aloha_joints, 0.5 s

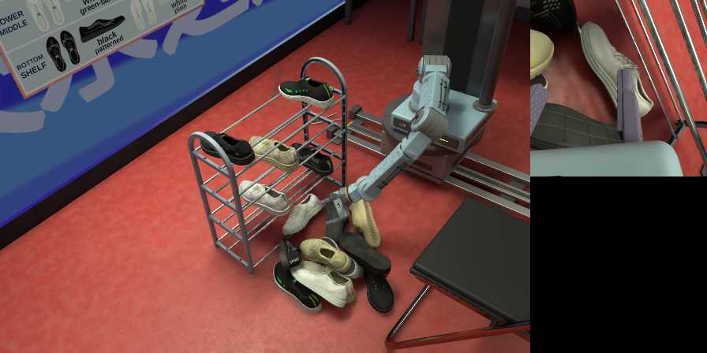R joints -28 82 -36 91 -103 31 -66, 677 -104 204, 50 -74 -45, -29 -63 72, 72. Torso joints 7. Base. Camera 1731 731 1593, -50 -54 -67, -66 74 -10
[-0.494, 1.428, -0.627, 1.586, -1.799, 0.543, -1.155, 1.00, 0.007, 0.000, 0.000, 0.000]

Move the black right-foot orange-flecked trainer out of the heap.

[-0.461, 1.362, -0.536, 1.734, -2.312, 0.336, -1.090, 1.00, 0.007, 0.000, 0.000, 0.000]
